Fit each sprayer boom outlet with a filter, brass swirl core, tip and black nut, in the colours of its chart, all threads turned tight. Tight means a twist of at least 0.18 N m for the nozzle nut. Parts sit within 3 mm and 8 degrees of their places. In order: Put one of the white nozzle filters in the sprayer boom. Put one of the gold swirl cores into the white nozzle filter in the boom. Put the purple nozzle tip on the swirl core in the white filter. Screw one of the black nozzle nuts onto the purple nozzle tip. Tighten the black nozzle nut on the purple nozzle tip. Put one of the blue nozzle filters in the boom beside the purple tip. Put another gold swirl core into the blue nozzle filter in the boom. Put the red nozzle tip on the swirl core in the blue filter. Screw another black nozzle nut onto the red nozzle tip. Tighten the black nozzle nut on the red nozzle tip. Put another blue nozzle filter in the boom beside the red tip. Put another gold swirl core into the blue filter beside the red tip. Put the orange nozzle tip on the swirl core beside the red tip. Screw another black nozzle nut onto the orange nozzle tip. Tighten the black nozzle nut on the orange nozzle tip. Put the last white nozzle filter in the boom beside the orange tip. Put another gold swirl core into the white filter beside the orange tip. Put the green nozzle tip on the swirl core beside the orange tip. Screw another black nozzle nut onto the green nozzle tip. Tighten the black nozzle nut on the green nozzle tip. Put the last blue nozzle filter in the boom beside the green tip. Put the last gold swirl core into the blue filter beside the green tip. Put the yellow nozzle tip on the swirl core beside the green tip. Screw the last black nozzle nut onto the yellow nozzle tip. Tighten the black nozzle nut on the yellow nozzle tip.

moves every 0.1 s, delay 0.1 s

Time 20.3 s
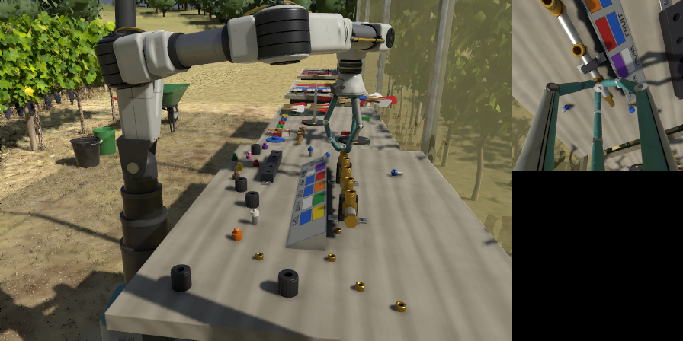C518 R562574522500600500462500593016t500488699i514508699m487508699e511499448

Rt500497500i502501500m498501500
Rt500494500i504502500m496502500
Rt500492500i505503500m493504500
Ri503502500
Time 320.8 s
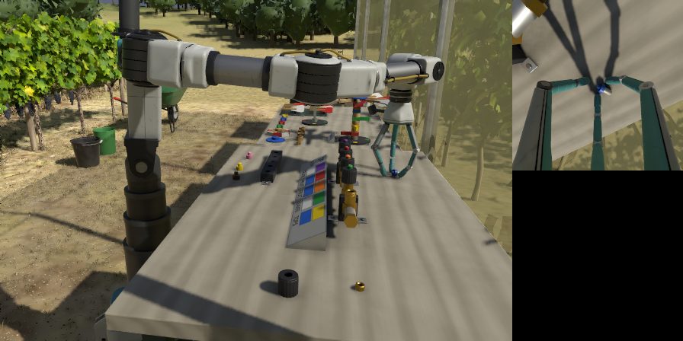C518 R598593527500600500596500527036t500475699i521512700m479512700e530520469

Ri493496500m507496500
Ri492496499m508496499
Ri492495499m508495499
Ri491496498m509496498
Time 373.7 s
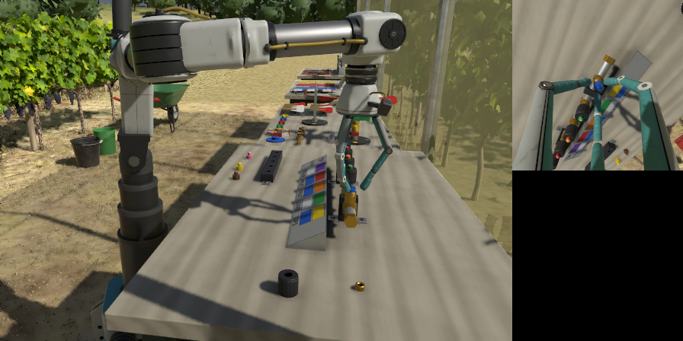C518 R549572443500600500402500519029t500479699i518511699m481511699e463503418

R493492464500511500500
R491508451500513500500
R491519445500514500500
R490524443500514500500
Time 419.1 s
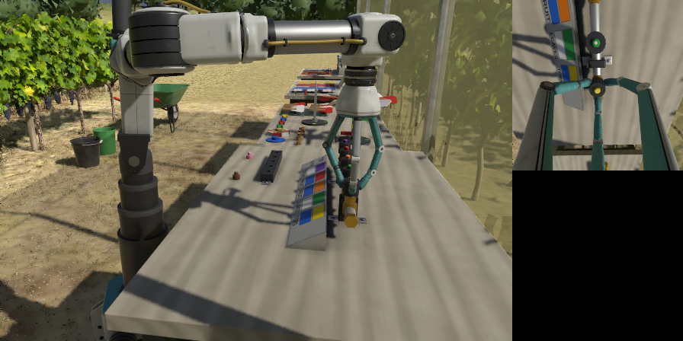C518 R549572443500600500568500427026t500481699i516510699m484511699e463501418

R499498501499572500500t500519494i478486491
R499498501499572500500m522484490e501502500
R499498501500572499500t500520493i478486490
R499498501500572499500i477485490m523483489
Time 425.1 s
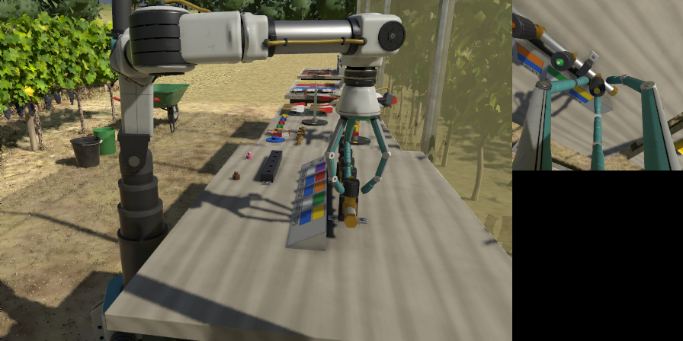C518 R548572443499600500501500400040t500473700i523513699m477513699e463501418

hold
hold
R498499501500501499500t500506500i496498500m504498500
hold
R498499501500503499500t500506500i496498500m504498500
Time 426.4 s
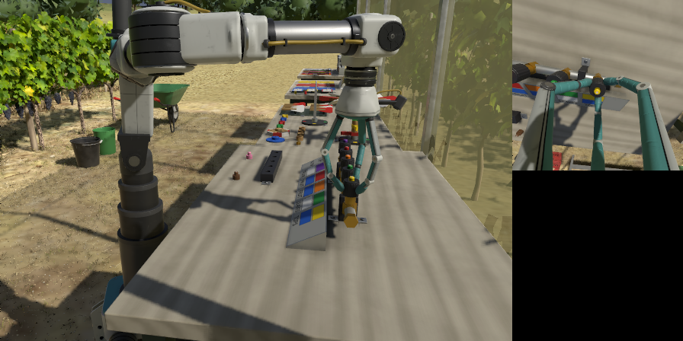C518 R549572443500600500452500412026t500481699i517509699m483511699e462501418

R498498501500572500500t500520493i475489490m524483489
R498498501500572500500t500523492i472487489m527481488e501501500
R498498501499571500500t500524492i471486488m528480487
R498498501499563500500i470486487m529480486
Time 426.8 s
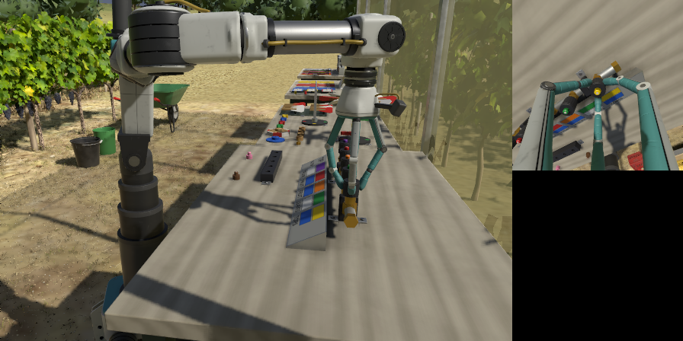C518 R549573443500600500401500484025t500482699i517509699m483511699e462501418

R498498502499554500500t500525491m529479486
R498498502500547500500i469486487
R498498501500543500500
R499498501500542500500
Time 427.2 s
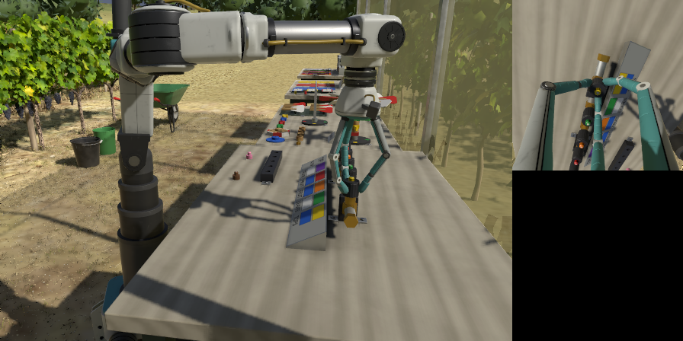C518 R548573443500600500412500547025t500482699i517508699m484511699e462500418

R499498502500541500500e501503500
R499498502500534500500i468488486m528477485
R498498501500525500500
R498498501500491500500i465491486m525475486
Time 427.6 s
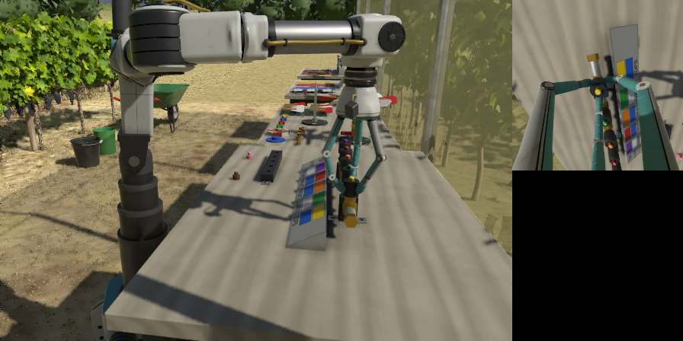C518 R549573443500600500438500578025t500482699i518507699m485513699e463501418

hold
hold
R499498501
hold
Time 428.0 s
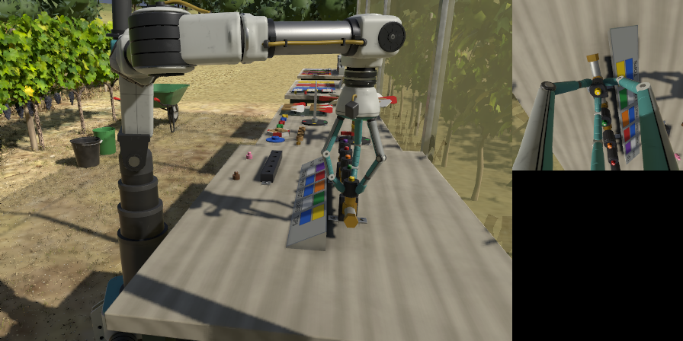C518 R548573443499600500436500577025t500482699i516509699m483511699e463501418

R499498501500503500500
R499498502500508499500
R499498502500513499500
R499498502500515499500
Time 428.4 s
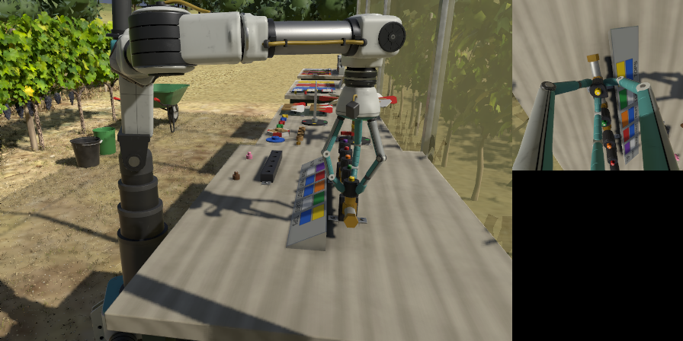C518 R548573443499600500437500578025t500482699i516509699m483511699e463501418

R499498502500517500500
R499498502500517500500t500524492i466490486m527475486
R499498502500515500500
hold
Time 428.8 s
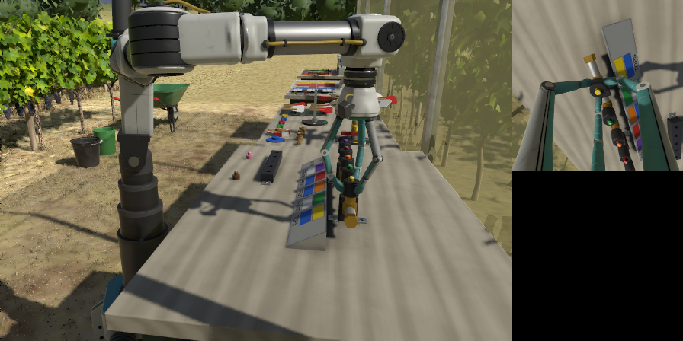C518 R548573443500600500451500587025t500482699i517508699m484512699e462501418

R499498502500506500500i465491486m526474486
hold
R499498501m524473486
hold
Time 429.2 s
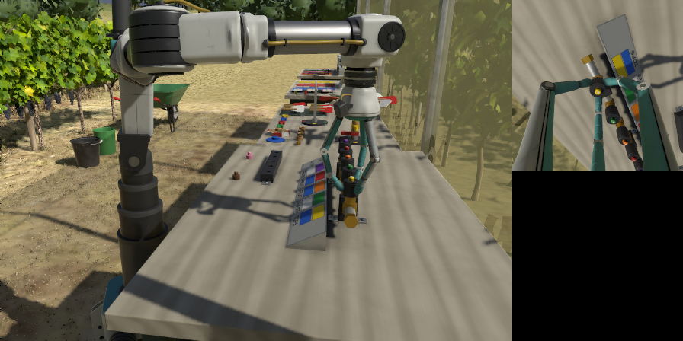C518 R548573443500600500458500591025t500481699i517509699m485512699e463500418

Rt500520494i473490489m522482490
Rt500507498i489497497m508491497
R499498501500502499500t500499500i501500500m499500500
Rt500499500m499500500
Rt500498500i500501500m498500500
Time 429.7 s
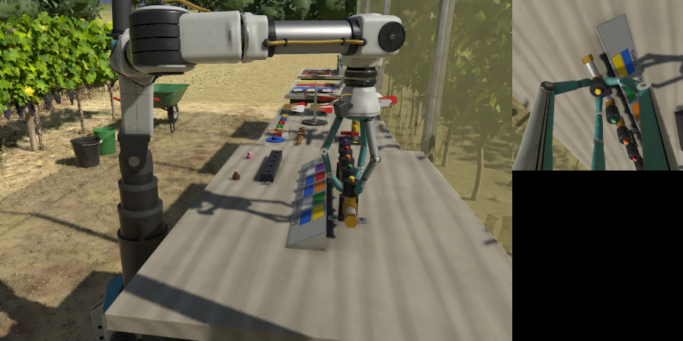C518 R549573443500600500459500591026t500481699i518509699m485513699e463500418

Rt500498500i500501500m498500500
Rt500495500i503503500m495502500
Rt500494500i505505500m494502500
Rm494501500
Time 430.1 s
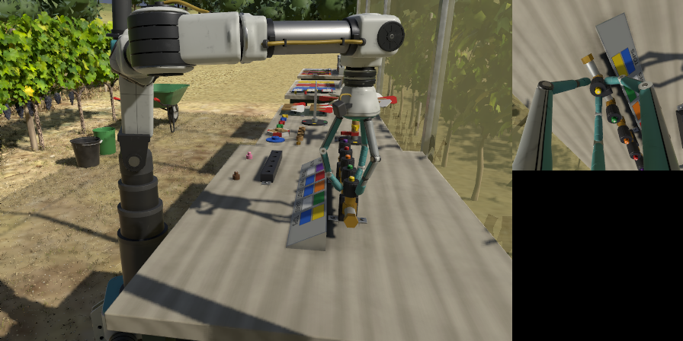C518 R549573443500600500460500592035t500476699i521511700m481514699e462501418

Ri502502500
R498494501t500496500i503502500m495501500
R498484501t500491500i507504500m492504500
R499470501499501500500
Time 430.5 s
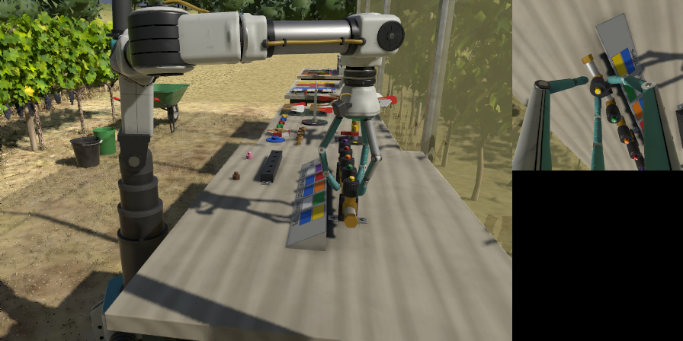C518 R549572443500600500460500592047t500471699i526515700m474515699e462501418

R499457501
R499448502
R498445501500500501500
R498448501
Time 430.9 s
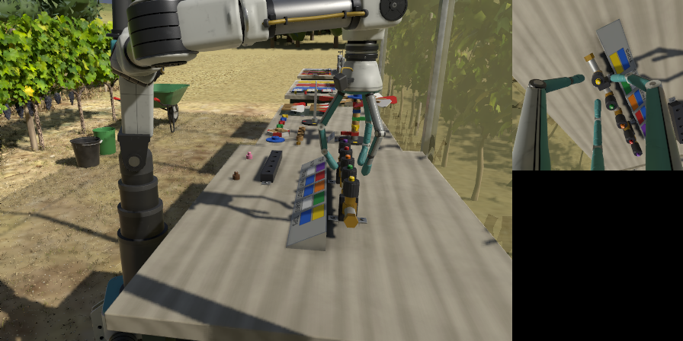C518 R549559443500600499461501592060t500464699i532518700m469518699e463497419

R498458501
R498470501
hold
hold
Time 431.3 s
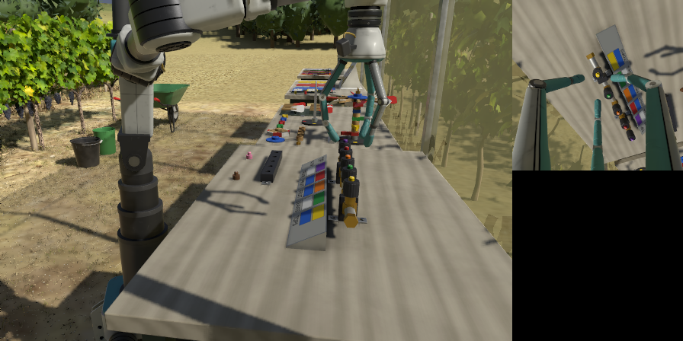C518 R549547443500600500461500592060t500464699i532518700m469519699e464491421

R499497501
hold
hold
hold
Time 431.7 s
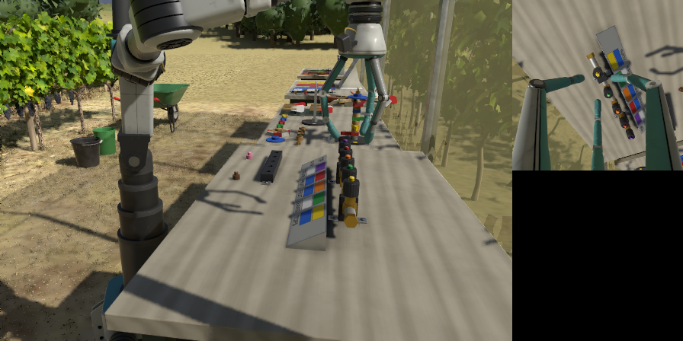C518 R549545443500600500461500592060t500464699i532518700m469519699e464490421

hold
hold
hold
hold
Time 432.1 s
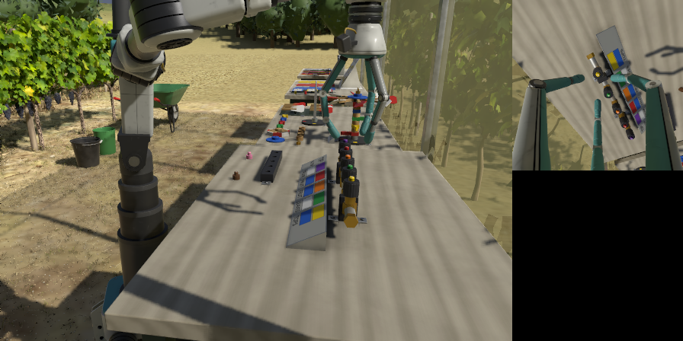C518 R549545443500600500461500592060t500464699i532518700m469519699e464490421

done
